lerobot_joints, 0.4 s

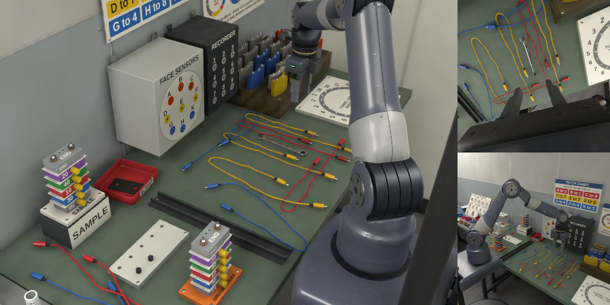R joints 47 42 71 0 66 138, 412 -383 197, 0 0 -100, -9 -100 0, 50. Torso joints 516. Base. Camera -93 826 943, 42 -69 -59, -85 -52 1
{"j1.pos": 47.4, "j2.pos": 42.2, "j3.pos": 71.2, "j4.pos": -0.1, "j5.pos": 66.4, "j6.pos": 137.6, "grip.pos": 45, "t1.pos": 516.1, "forward.pos": 0.0, "left.pos": 0.0, "turn_left.pos": 0.0}

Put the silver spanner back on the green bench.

{"done": true}
